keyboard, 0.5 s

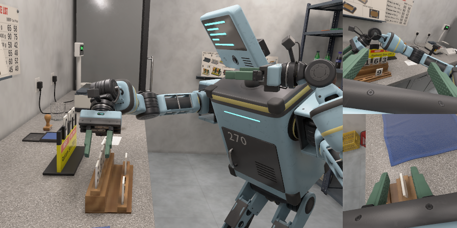R -174 283 769, 8 66 -75, -99 0 -11, 40. L 187 58 859, -86 7 50, 50 -5 87, 110. Base. Camera 439, 2 21 98, 100 -7 0

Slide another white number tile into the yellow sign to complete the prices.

R> d1 f24 w1 x20
